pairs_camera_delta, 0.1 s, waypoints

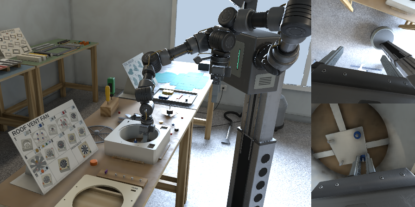R -52 216 1754, -4 92 38, 30 -35 89, 14. L 235 -36 1233, -3 93 37, 28 -35 90, 110. Base. Camera 878, 3 -93 -38

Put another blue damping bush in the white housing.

R: position x=+0 y=+1 z=+0 rotation rx=-0.3 ry=+0.2 rz=-0.1 grip=+12 | L: position x=+0 y=+0 z=+0 rotation rx=-0.1 ry=+0.0 rz=+0.0 | base forward=+0 left=+0 turn_left=-0.1
